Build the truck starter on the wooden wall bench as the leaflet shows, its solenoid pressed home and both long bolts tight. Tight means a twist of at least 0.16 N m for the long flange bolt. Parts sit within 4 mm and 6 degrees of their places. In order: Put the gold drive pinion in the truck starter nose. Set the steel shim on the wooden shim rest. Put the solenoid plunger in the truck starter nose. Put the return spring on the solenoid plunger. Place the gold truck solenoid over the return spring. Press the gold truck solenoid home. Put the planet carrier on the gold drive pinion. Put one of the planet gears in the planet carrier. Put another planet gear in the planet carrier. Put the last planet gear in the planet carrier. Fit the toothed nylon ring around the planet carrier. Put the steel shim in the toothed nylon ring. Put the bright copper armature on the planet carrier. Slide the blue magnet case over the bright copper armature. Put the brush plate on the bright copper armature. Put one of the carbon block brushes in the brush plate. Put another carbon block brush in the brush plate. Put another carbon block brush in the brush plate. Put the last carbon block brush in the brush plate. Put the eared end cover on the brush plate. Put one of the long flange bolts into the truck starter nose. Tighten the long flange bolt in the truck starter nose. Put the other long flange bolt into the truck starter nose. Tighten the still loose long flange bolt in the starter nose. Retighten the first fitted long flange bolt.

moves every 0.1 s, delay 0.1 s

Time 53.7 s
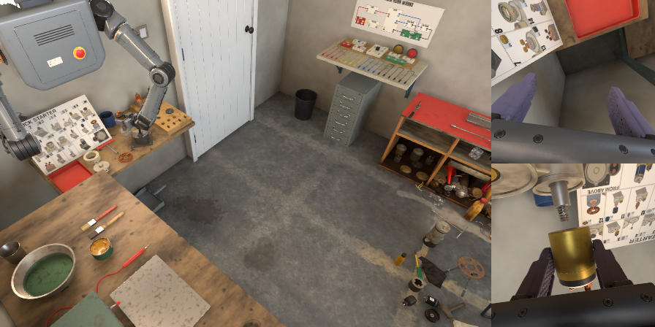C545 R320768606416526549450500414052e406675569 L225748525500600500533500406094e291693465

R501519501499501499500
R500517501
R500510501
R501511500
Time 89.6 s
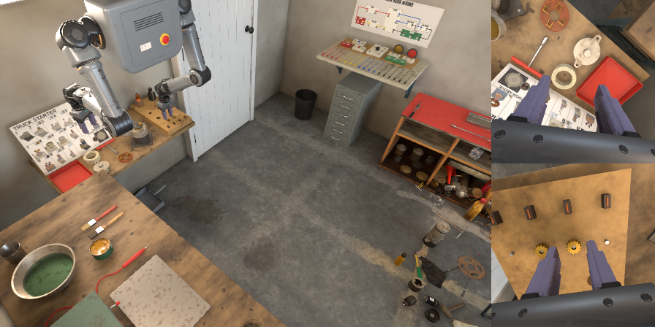C545 R377801651500600500437500422037e442699610 L301748557500600500476500403060e370693500

R500511500
hold
R500501500
R500500500500500500463
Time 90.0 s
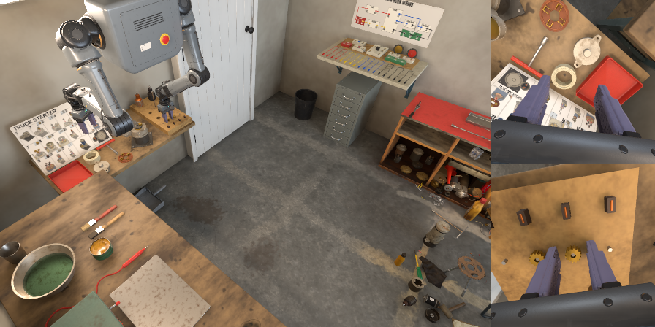C545 R377804651500600500437500422037e441699610 L301748557500600500476500403060e370693500

hold
hold
hold
hold
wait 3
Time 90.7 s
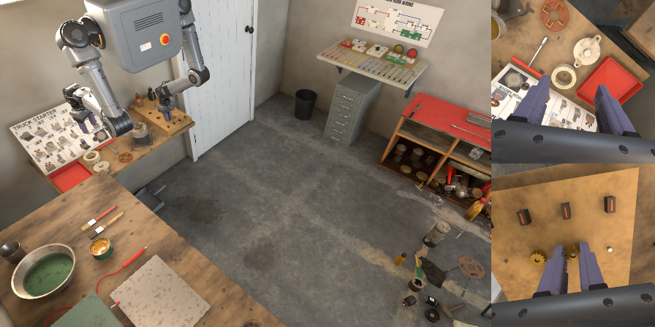C545 R377804651500600500437500422019e441699610 L301748557500600501476500403060e370693500

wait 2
R500494500
R500488500
R499483499
R496481496
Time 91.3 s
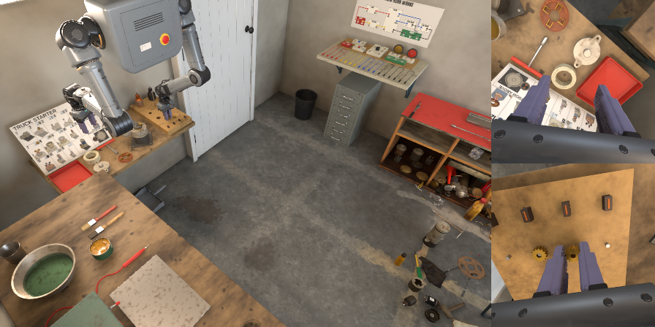C545 R377801651500600500437500422019e442699610 L301748557500600501476500403060e370693500

R484480486500498500500
R473480475500497500500
R465480469500497500500
R463479467500496500500
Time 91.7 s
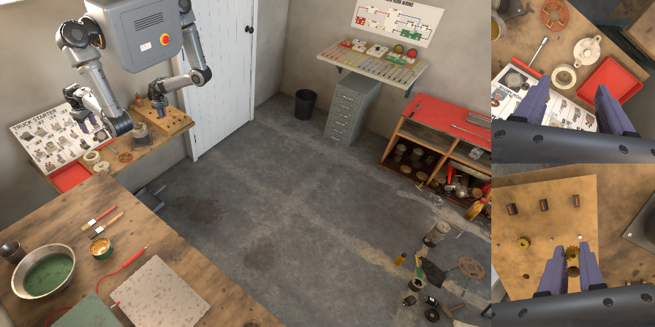C545 R369792643500600500439500420019e444698609 L301748557500600500476500403060e370693500

R463479467500496500500
R463479466500496500500
R462479466499496500500
R463480468499496500500
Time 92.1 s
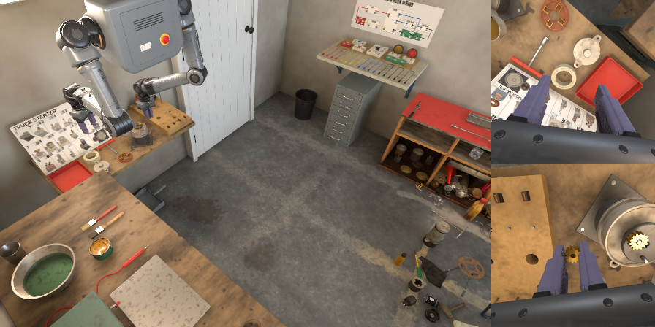C545 R350781626500600500445500416019e436701616 L301748557500600500476500403060e370693500

R467482470500496500500
R472486474500497500500
R481495483
R490503491500499500500
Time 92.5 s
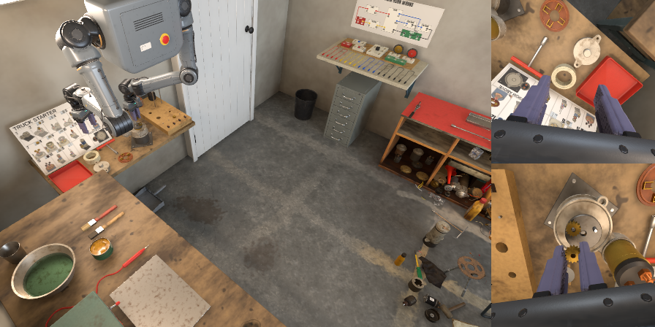C545 R338776615500600500449500414019e425702618 L301748557500600500476500403060e370693500

R496506496
R499505499
hold
hold
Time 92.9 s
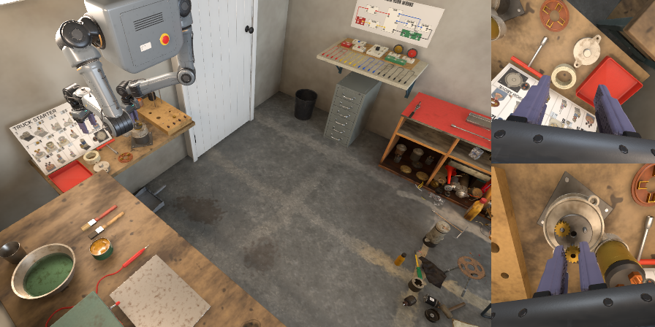C545 R337778614500600501449501414019e424702617 L301748557500600500476500403060e370693500

hold
R499503501
R499505502499500500500
R499506501
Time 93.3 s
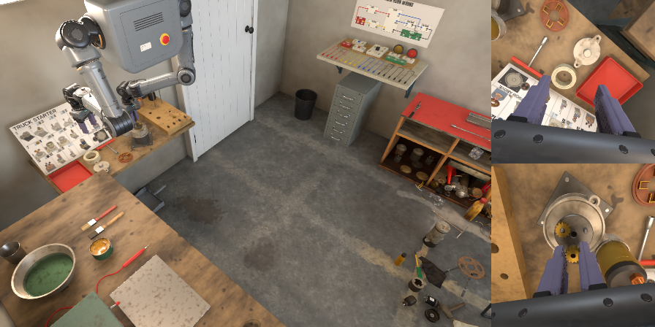C545 R337779614500600500449500414019e424702616 L301748557500600501476500403060e370693500

R500506500
R500506500
R500506501
R500507501
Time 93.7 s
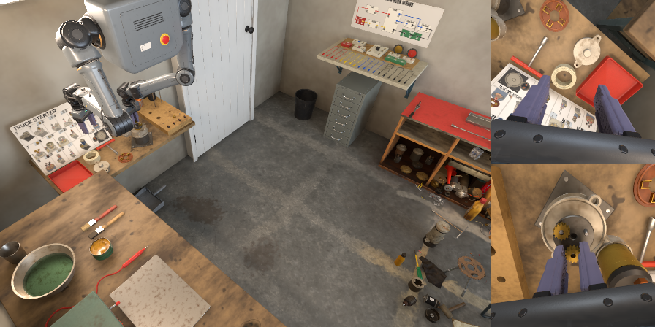C545 R337782614500600500449500414019e423702615 L301748557500600501476500403060e370693500

R500507500
hold
hold
hold
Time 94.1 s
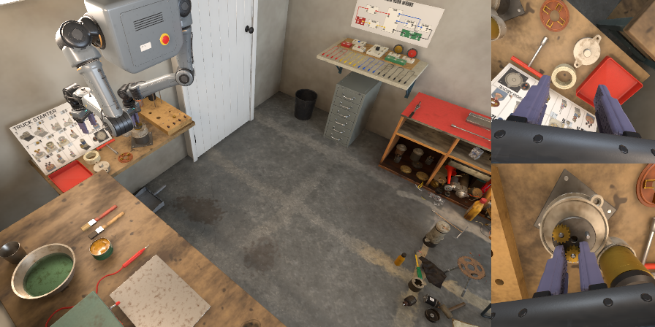C545 R337783614500600500449500414019e422702615 L301748557500600500476500403060e370693500

R500501500500500500510
R500501500500500500509
hold
hold
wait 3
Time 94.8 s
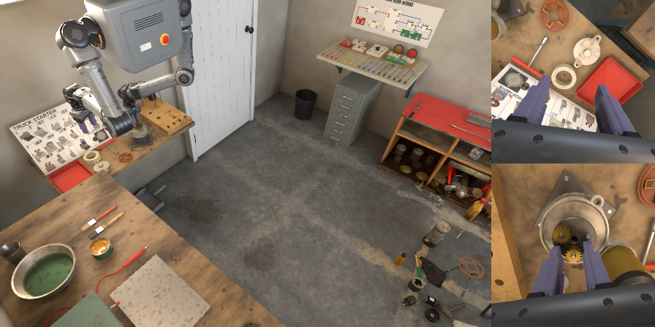C545 R337784614500600500449500414028e422702615 L301748557500600501476500403060e370693500

hold
R500493500500500500508
R500486500
R500482500
R502481502500499500500
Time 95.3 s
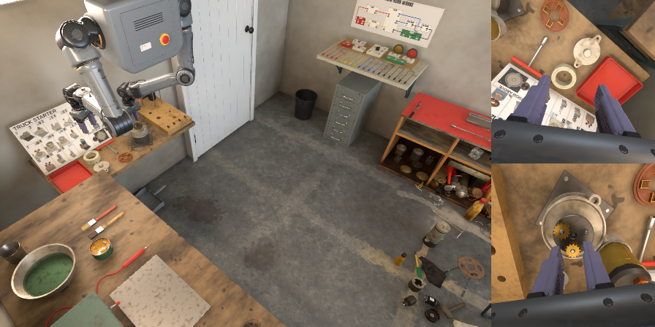C545 R337778614500600500449500414028e424702616 L301748557500600501476500403060e370693500

R510486510500494500500
R520495519500488500500
R528506526500484500500
R531515528500482500500
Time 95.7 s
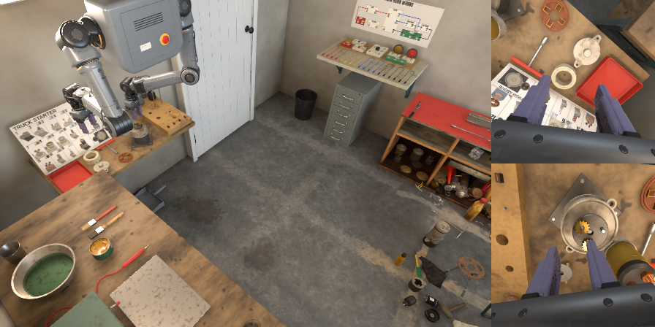C545 R342775620500600500460500408036e429702618 L301748557500600501476500403060e370693500

R532518529500482500500
R532518530500482500500
R531518530500482500500
R531518530500482500500
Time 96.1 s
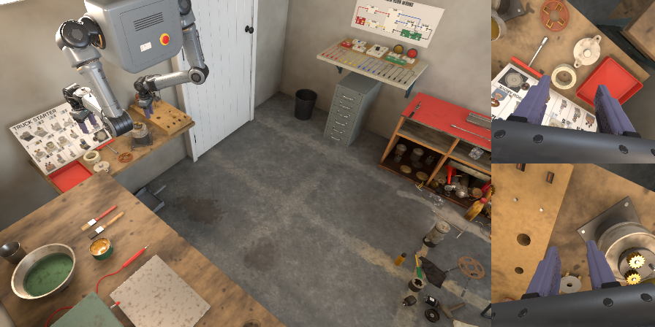C545 R357783633500600500487500401036e440700617 L301748557500600501476501403060e370693500

R532518530500482501500
R532518530500482501500
R532518529500482500500
R530517529500482500500
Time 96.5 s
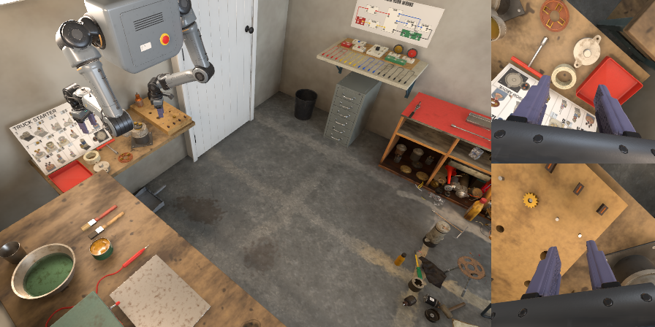C545 R372792648499600499519499402036e448698619 L301748557500600501476500403060e370693500

R527515526500484500500
R524513523500487500500
R517509516500491500500
R510506510500494500500
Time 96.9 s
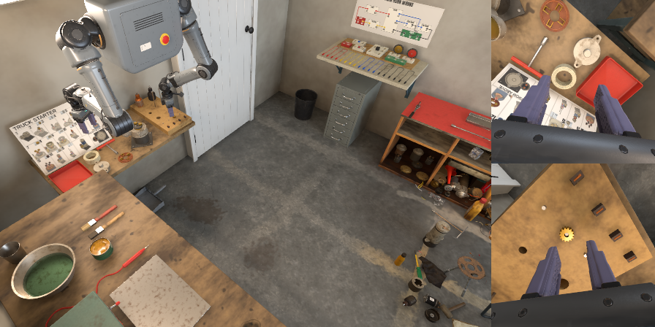C545 R382797658500600499537499407036e451697624 L301748557500600501476500403060e370693500

R505504506500496500500
R503502503
R502501501
hold
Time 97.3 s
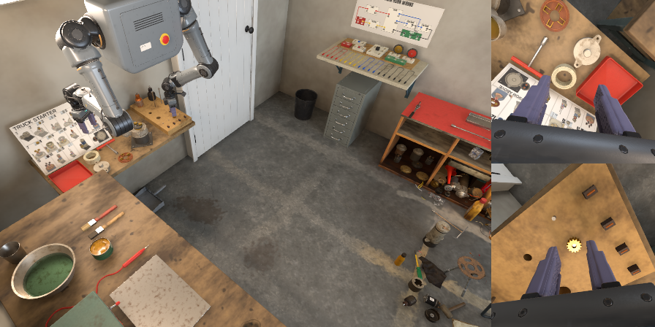C545 R384799660499600499542499409036e452697627 L301748557500600501476500403060e370693500

hold
hold
R501507500501499500500
R501513500
R501513500501499499500
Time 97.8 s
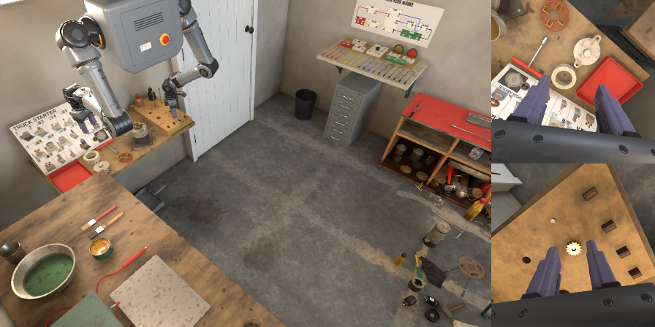C545 R385801660500600500542500409036e452697628 L301748557500600500476500403060e370693500

R500509500
R499504500
hold
R500500500
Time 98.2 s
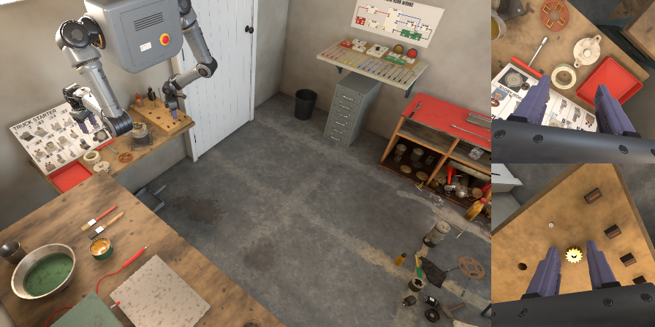C545 R385804660500600500543500410036e450697629 L301748557500600500476500403060e370693500

R500500500500500500464
hold
hold
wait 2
R500500500
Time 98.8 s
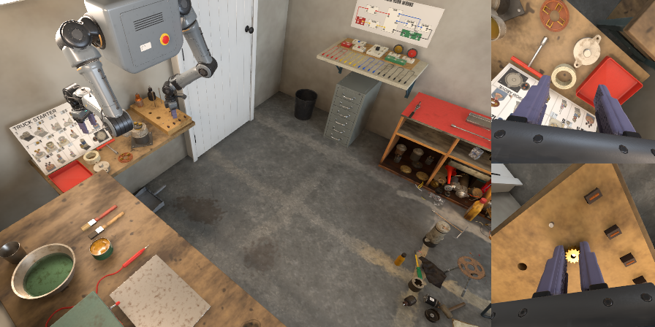C545 R385804660500600500543500410019e450697629 L301748557500600501476500403060e370693500

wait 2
R500494500
R499489499
R495486494500497500500
R488484486500493500500
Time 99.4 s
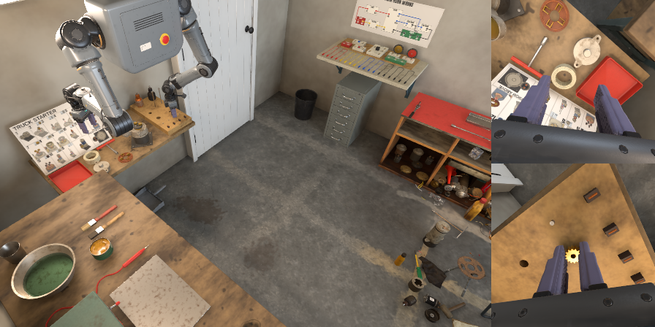C545 R384801659500600501543500410019e452696628 L301748557500600501476500403060e370693500

R479481476500489500500
R473478469500485500500
R470476466500483500500
R470475465500482500500
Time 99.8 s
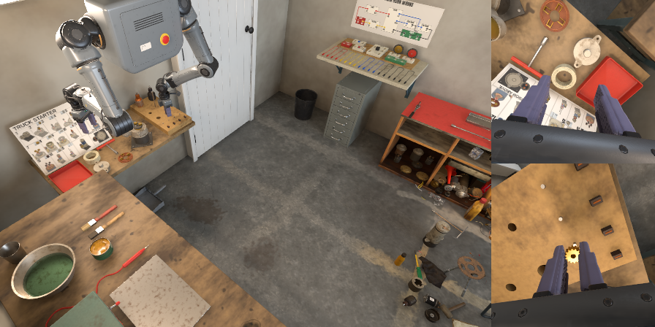C545 R375792648500600501560501420019e451697629 L301748557500600500476500403060e370693500

R469475465500482500500
R469476465499482500500
R468478464499482500500
R468482463500482500500
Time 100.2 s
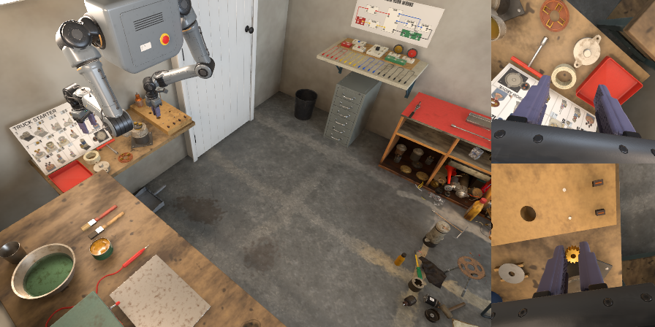C545 R361781632500600501580500440019e444699629 L301748557500600500476500403060e370693500

R467488462500482500500
R467494462500483500500
R470499465500484500500
R475502471500486500500
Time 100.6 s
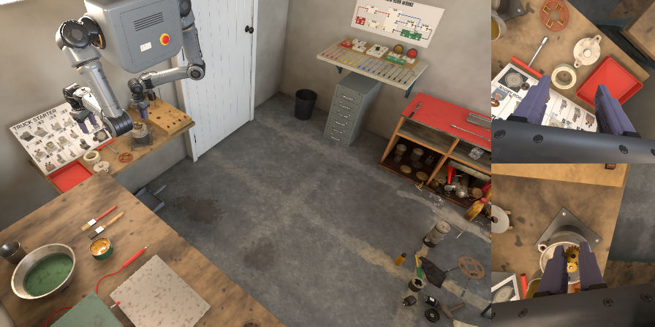C545 R347777616500600501593501463019e430701629 L301748557500600500476500403060e370693500

R482503479500491500500
R489502487499495500500
R494502493499497500500
R497501496500498500500
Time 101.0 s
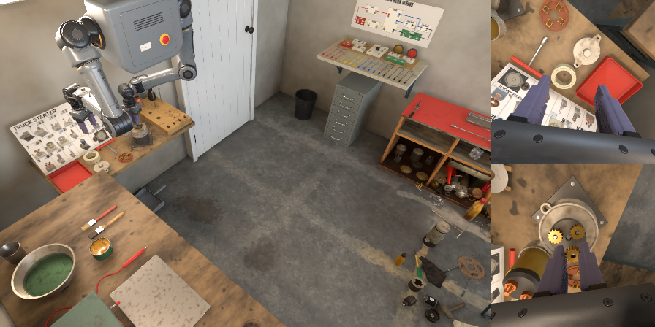C545 R340778607500600501597500475019e423701629 L301748557500600500476500403060e370693500

R498500498
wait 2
R500500500
hold
R500502501
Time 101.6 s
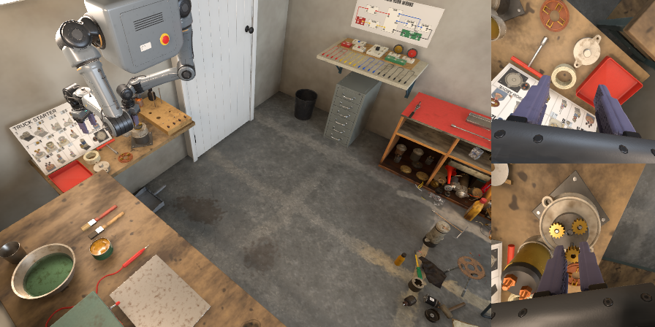C545 R339778607500600501597500476019e422701629 L301748557500600500476500403060e370693500

R499504502
R499506502
R500506501
R500507500
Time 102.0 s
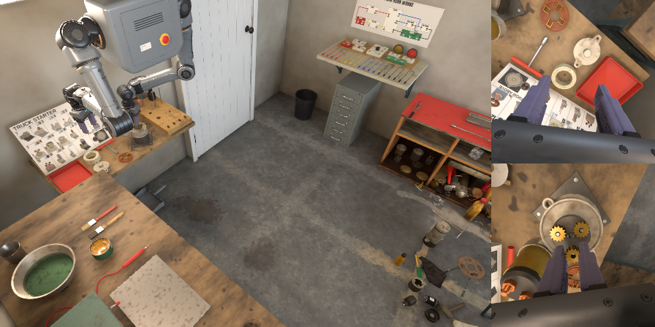C545 R339780607500600501597500476019e421701630 L301748557500600501476500403060e370693500

R500507500
R500506500
R500506500
hold
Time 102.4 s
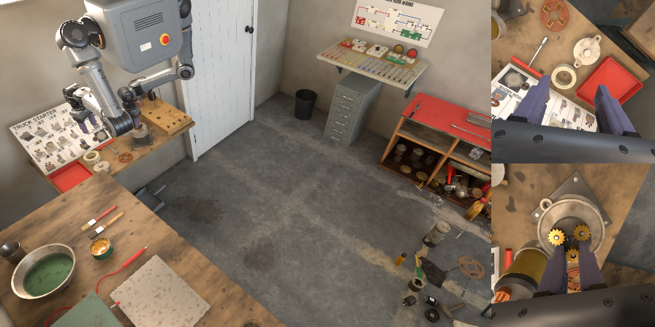C545 R339783607500600501597500476019e420701631 L301748557500600500476500403060e370693500

hold
hold
R500501500499500500510
R500501500499500500509
hold
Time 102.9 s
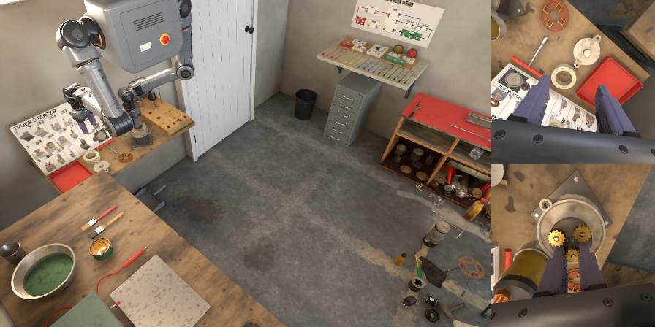C545 R339783607500600500597500476019e420701630 L301748557500600500476500403060e370693500

hold
hold
R500500500
hold
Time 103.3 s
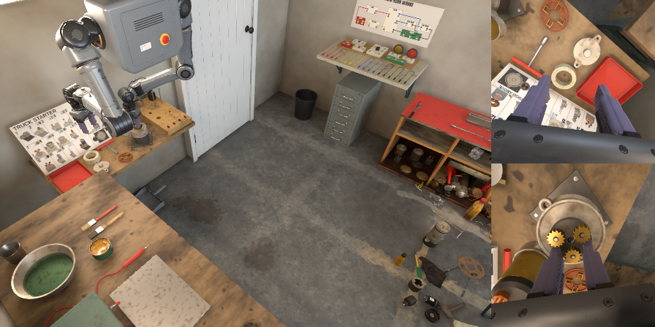C545 R339784607500600500597500476028e420701630 L301748557500600501476500403060e370693500

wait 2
R500494500 L493516503500500500534
R501488501500501500500 L486534506500499500500
R503487504501504500500 L481544509
R507489507500508500500 L480547509500498500500
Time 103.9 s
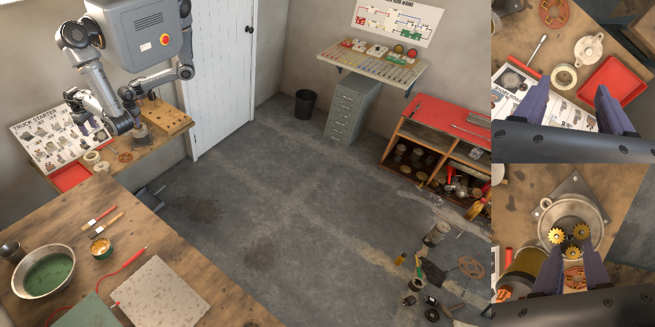C545 R339780608500600500597500475028e422701629 L297758559500600500477500403060e369696508

R510490511500512500500 L479548509
R513491514500516500500 L479549509500499501500
R514491515500518500500 L479549509499498500500
R514491515500518500500 L479547508499498500500
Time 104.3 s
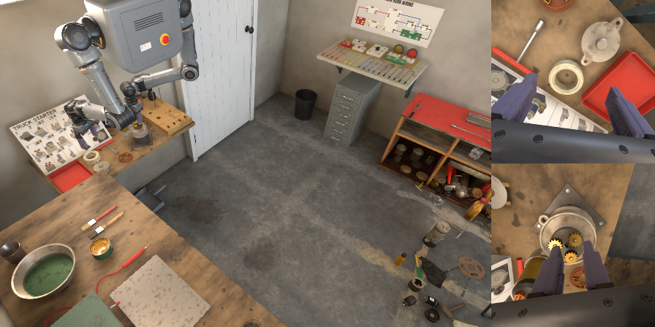C545 R344776613500600500590500456028e431701627 L288780563500600500479500402094e361700522

R514491516500518500500 L480542508
R515491515500518499500 L484537507500499500500
R515491515500518499500 L489527504
R514491515500518500500 L493516502500499501500
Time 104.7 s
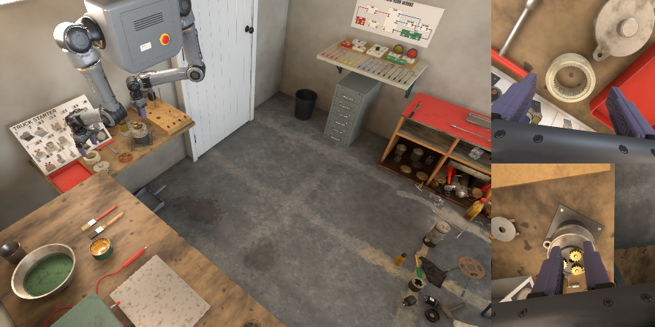C545 R350772619500600500576500435028e437701624 L280796566501600499481500402094e352701530

R515491515500518500500 L496509501
R515491515501518500500 L498505501
R514491515501518500500 L498502500
R514491516500518500500
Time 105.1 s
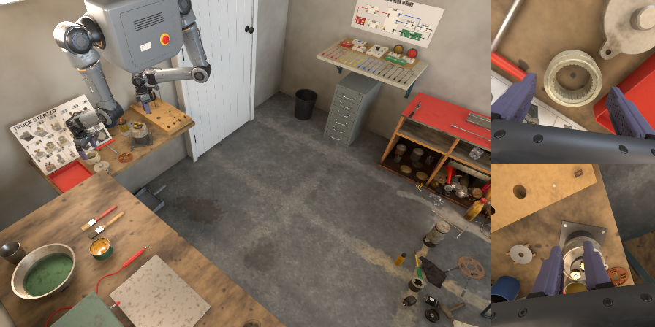C545 R357767626500600500553500415028e446699620 L278801567500600499482499402094e348701532

R514491515500518500500
R514491515500518500500
R515491516500518500500
R515491515500518500500
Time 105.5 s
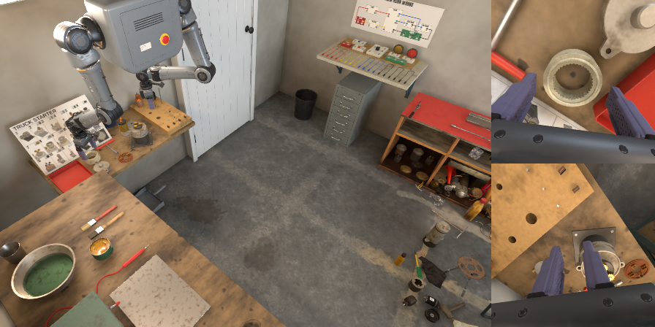C545 R363763633500600500527500404028e451697613 L278802567500600499482500402094e348701532

R514491515500518500500
R514491515500518500500
R514491516500518499500
R514491516501518499500
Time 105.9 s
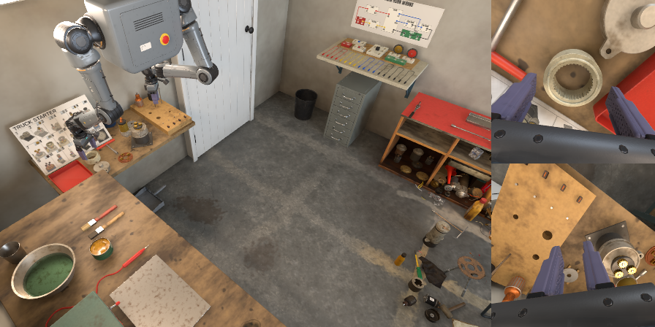C545 R369759640500600500499500400028e453695607 L278802567500600499482500402094e348701532

R514490515501518500500
R515491515500518500500
R514491515500518500500 L500500500
R514491516500518500500
